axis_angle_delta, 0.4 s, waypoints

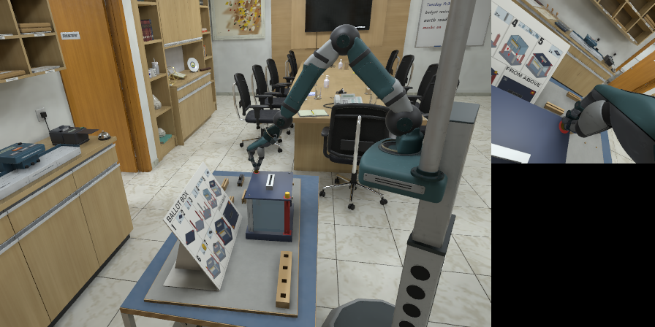R 567 167 227, -3 5 -100, 98 21 -2, 0, tips 14 42 124, 24 46 124, 4 45 122. Base. Camera -161 1187 807, 56 -72 -41, -80 -59 -4

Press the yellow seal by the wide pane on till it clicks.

position: 0.0 0.0 -1.8; rotation: -0.21 0.98 -0.01 1.8; thumb: 0.3 2.3 -1.0; index: -0.5 -1.2 -0.6; middle: 0.0 -0.2 0.0
base: 0.0 0.0 0.0
